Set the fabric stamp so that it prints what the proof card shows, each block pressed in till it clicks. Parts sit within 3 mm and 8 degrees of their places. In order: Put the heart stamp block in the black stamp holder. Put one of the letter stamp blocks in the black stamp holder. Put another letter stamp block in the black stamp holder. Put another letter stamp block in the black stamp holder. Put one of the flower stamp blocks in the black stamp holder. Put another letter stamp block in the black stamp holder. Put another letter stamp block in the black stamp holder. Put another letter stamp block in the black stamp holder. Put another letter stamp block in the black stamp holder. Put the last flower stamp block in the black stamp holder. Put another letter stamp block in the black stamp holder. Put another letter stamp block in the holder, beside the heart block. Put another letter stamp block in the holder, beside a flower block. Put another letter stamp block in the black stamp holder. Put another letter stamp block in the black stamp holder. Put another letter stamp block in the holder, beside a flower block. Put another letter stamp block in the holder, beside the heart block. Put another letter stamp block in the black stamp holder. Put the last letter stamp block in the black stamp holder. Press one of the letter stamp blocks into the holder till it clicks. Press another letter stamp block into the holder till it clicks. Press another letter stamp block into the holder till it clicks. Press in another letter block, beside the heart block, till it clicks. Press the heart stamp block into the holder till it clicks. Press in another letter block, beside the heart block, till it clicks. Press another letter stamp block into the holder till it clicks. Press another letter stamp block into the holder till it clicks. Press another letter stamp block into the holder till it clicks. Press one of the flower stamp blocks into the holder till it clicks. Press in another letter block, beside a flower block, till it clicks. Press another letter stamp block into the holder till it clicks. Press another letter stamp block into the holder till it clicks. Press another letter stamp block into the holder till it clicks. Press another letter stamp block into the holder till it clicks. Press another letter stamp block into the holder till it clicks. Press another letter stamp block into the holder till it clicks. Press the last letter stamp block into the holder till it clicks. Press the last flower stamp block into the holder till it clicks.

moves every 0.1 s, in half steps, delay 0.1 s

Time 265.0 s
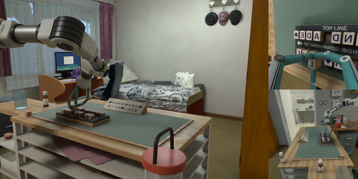C510 R419574560461584538534552421020t500495699i506505700m469518703e443483448

hold
hold
hold
R496498508499496496500
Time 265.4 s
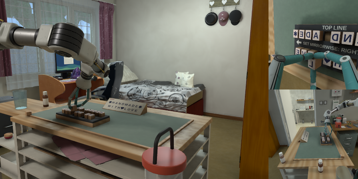C510 R419574560460584538534552422020t500495699i506505700m469518703e442489446

R495498511498492494500
R495508511498492494500
R496520508
R498528504
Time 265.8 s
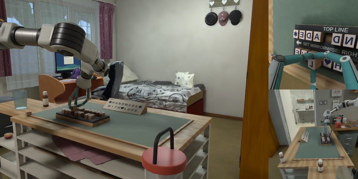C510 R419575561461585536538551423020t500495699i506505700m469518703e443488448

R498528501
R497522500
R496516501
R494510502
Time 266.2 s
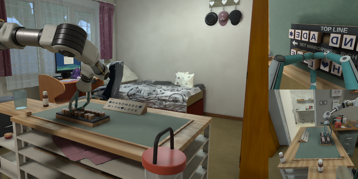C510 R419579561461585536539550423020t500495699i506505700m469518703e444489450

R492506503
R491502501
R492502499501500502500
R498506497499500513500
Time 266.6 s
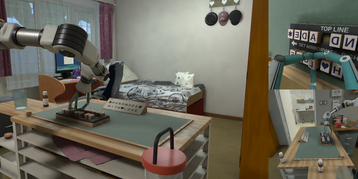C510 R419580562461585536539550423020t500495699i506505700m469518702e444489451

R506510498499500526500e499544508
R514516500500500537500e499560516
R517518500500500542500e498566518
R512514499502500533500
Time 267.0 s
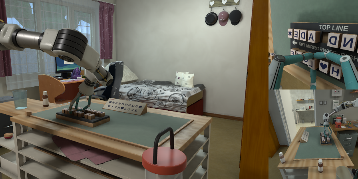C510 R419582561451579535532555423019t500494699i506504700m469518702e444493451

hold
hold
hold
hold
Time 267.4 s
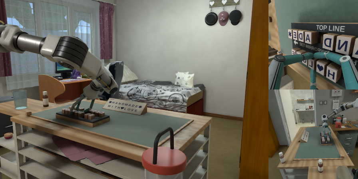C510 R420583561442573536525558423020t500494699i506504700m469518702e443499452

hold
hold
R497500502
R498500504
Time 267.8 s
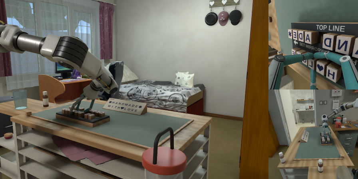C510 R420583561442573536525558423020t500494699i506504700m469518702e443499452

hold
R498500504
hold
hold
Rt500498501i500498500m495503501
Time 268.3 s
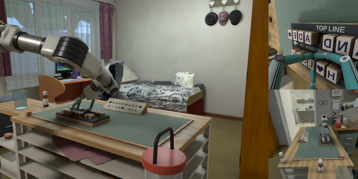C510 R420583561442573536525558423020t500495699i506505700m469518702e444499453

hold
Rt500498501m495503501
Rt500500499m498501499
Rm498501499
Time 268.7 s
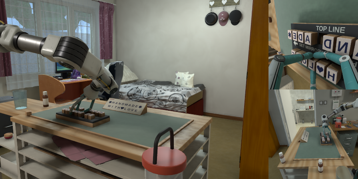C510 R420583562442573536525558423025t500492700i506503700m464521703e444499453

Rm498501499
Rt500501500m498501499
Rm498501499
Rm498501499
Rm498501499
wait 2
R500482503m500500499
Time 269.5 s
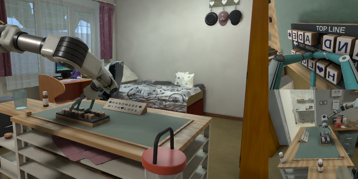C510 R420583562442573536525558423027t500493699i506503700m460523701e444499453

R497464507500498500500m501500499
R484444512499496498500
R462434520499490496500m501499499
R426444534497478492500
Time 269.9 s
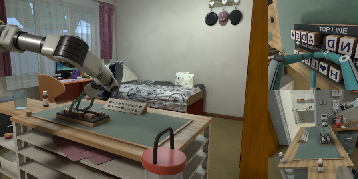C510 R420579562442573536526558423027t500493699i506503700m460523700e444498453

R390460549497464490500e532476586
R363478563496452488500e539480630
R352488569495442486500e538480662
R349494571495434489500e530478690
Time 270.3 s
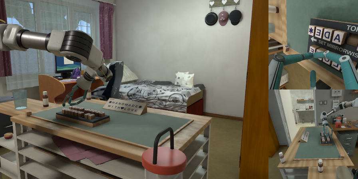C510 R406573568440576526540556427026t500493699i506503700m461522699e448493463

R346498571494428492500
R348502569496424498500
R346506571497422502500
R345510569496422508500e444470742
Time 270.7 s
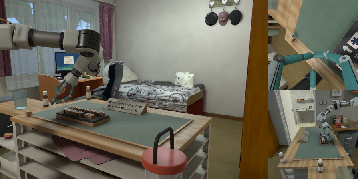C510 R383573577439580501567551446026t500493699i506503700m461522699e451489494

R345514569497426512500
R344520567496432518500
R346524563497438520500
R359526557497448520500
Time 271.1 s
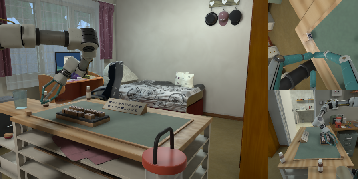C510 R360575586440576474580554475026t500493699i506503700m461522699e441485531

R375530548498460518500
R401528537499474513500
R429526524500484510500e437524563
R458516513e461516538
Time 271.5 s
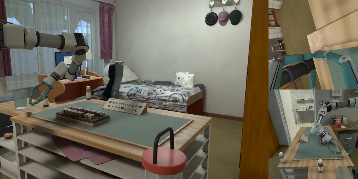C510 R340579594442569457579562494026t500493699i506503700m461522699e424490555

hold
hold
hold
hold
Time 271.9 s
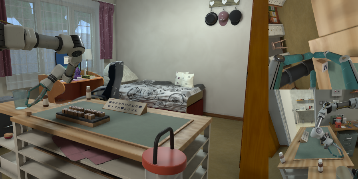C510 R335581596442568455577563496026t500493699i506503700m461522699e419491559

hold
hold
R499496496
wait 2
R499498496500498500500
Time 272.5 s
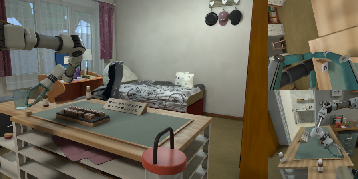C510 R335581595442568455577564496026t500493699i506503700m461522699e420491559

hold
hold
hold
R505504489
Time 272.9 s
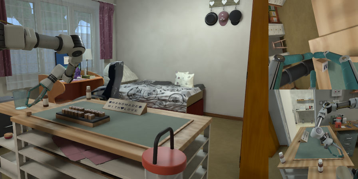C510 R335581595442568455577564497026t500493699i506503700m461522699e419491559

R510512480
R516524474
R516532474502498499500
R512536479
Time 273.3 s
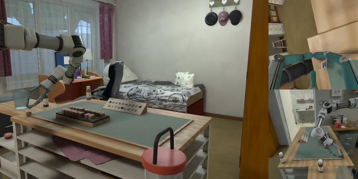C510 R337584593442568455577564497026t500493699i506503700m461522699e421492558

R507536485
R503532490
R500526493
R501516494
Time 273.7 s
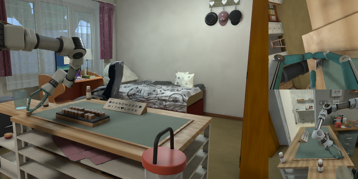C510 R338589591443568455577563498026t500493699i506503700m461522699e421494557

hold
hold
R498500497
hold
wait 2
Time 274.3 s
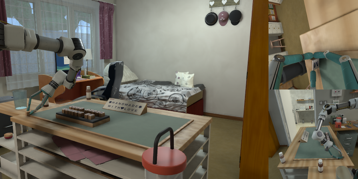C510 R339591591443568455577563498026t500493699i506503700m461522699e421496557

hold
Rm503499501
Rm502499501
Rm502499501
Rm502499501
hold
Rm502499501
Rm502499501
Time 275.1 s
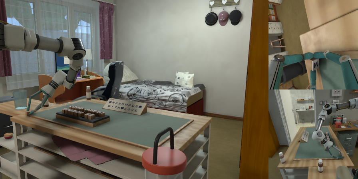C510 R339591591443568455577563498023t500493699i506503700m465520701e421496557

Rm503499501
Rm503498500
Rm504498500
Rm504498500
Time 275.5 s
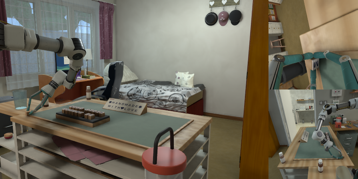C510 R339591591443568455577563498021t500493699i506503700m468519702e421496557

Rm504498500
Rm504498500
Rt500501500i499500500
R499494498
R499480498499502498500t500502500i498501499
R502464496498506497500
R516446491489520488500t500502500i497501499
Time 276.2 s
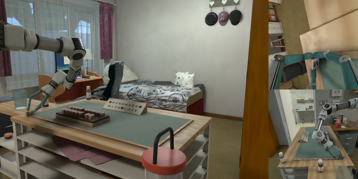C510 R339591591443568455577563498020t500493700i506503700m470518702e421495557

R534436486479536478500t500502499
R560436477467558464500
R579440470456578455500
R590450465448594451500
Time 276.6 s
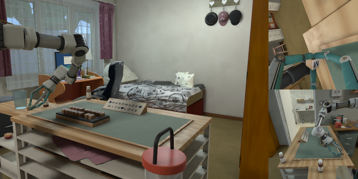C510 R343583590443570458581554480019t500495699i506504700m469518702e427490552

R592458464444602449500e570484396
R590468465442606450500
R587474467442608453500
R583478468443612458500
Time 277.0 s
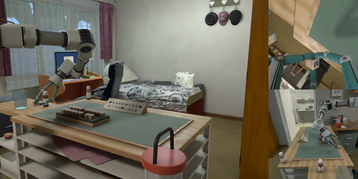C510 R357576586443575468568521429019t500495699i506504700m469518702e438486537

R579480470442614460500
R577482470441616466500
R575486471442616470500
R575488471441618473500
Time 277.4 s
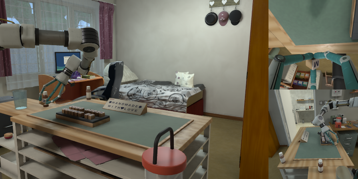C510 R371574582444580479515485402019t500495699i506504700m469518702e446485521

R575488471444618476500
R574490469444618481500e517512397
R574490469445620485500e514516399
R574490469446620490500
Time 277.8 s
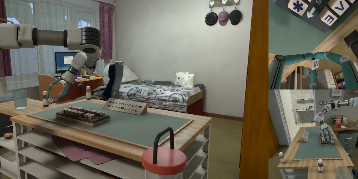C510 R383572579445583490453459422019t500495699i506504700m469518702e450486505

R577492470445622492500
R578494469446622497500
R580494467447622501500e498504408
R584496467447622506500e495500407
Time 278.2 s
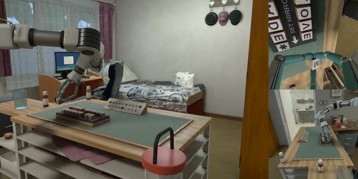C510 R395572575446584501417448480019t500495699i506504700m469518702e452488489

R589496466448622510500e492498410
R598498465449620514500e491490418
R600498465451618518500e487490421
R599502463458604517500
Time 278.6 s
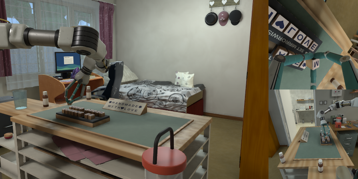C510 R409571571448584513429448547019t500495699i506505700m469518702e451487475

R593506468466588517500
R572514473475562513500
R549518482484540509500
R526516491491522504500
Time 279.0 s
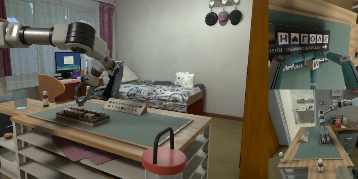C510 R424572567449583522468457585019t500495699i506505700m469518702e449485466

hold
R500502497
hold
hold
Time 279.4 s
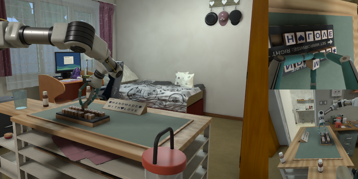C510 R428575566449583524477460589019t500495699i506505700m469518702e449485465

hold
hold
R495498503
hold
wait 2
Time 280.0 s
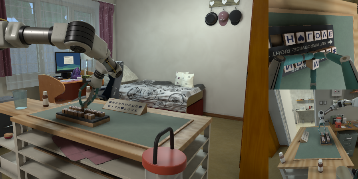C510 R427575566450583524477460589019t500495699i506505700m469518702e449485465

hold
R497506495502498496500
R495516493505496494500
R497524492e499514498
R498526494504498495500
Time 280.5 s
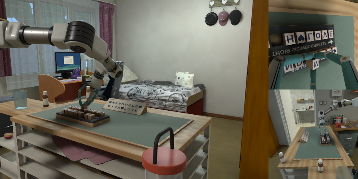C510 R427576566450583524476460588019t500495699i506505700m469518702e449485465

R498522497
R497516500
R494510502
R493506505
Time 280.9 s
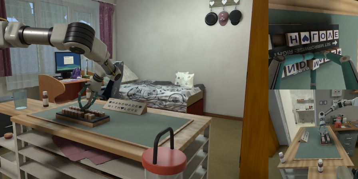C510 R428580566452584525474459587019t500495699i506505700m469518702e449486464

R495502506
R499502506503500500500
R500504500512500503500
R501510492525500507500
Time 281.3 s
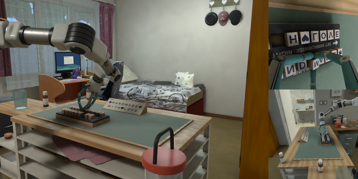C510 R427581566452584525474459587019t500495699i506504700m469518702e449486465

R504516485537500510500t500499500i500498500
R504520482541500513500t500498501e468574427
R502516486531500509500i499497500
R500510493519500506500i497498500
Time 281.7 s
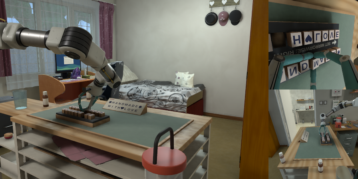C510 R428582565448577537476445580020t500493700i507503700m470517702e446492457

Rt500501499i497500499
Rt500503499i496502499
hold
hold
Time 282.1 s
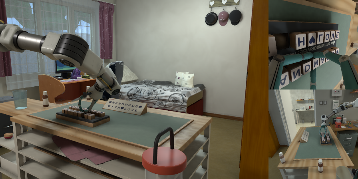C510 R428583565446572543478438575019t500493700i506502700m470517702e444497453

hold
hold
Rt500500499i500499499m495503500
hold
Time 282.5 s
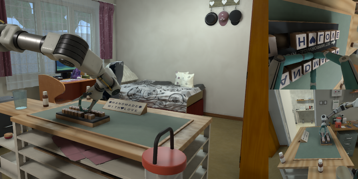C510 R428583565446572543478438575019t500494700i505503700m469518702e444497453

Rm495503501
Rt500501500m496502500
Rt500502501m498501500
hold
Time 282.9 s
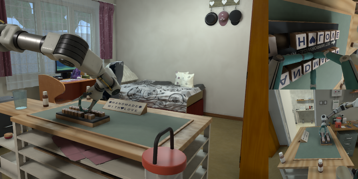C510 R428583565446572543478438575024t500493699i506503699m464521703e444497453

Rm501500500
Rt500501500
Rt500500499i499500500
Rt500499499
Rt500498499
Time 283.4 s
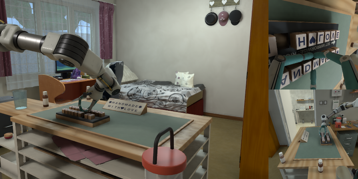C510 R428583565446572543478438575024t500494700i506503699m463521703e444497453

Rt500499500
hold
Rt500501501
R496496501t500502501i499499501
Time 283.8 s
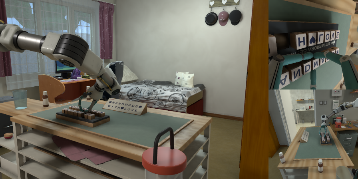C510 R428583565446572543478438575025t500493699i506503699m463521703e444497453

R494484499
R495466496i498499500
R495440496t500501499i499500499m500500499
R497414492t500500499i500500499m498501499e495474479
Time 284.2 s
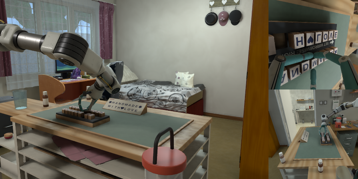C510 R428581565446572543478438575024t500494700i505503700m463521703e444496452

R504392482e491468470
R516380467m498501499e486468463
R530394446m498501499e480470455
R540418432m498501499e478476452
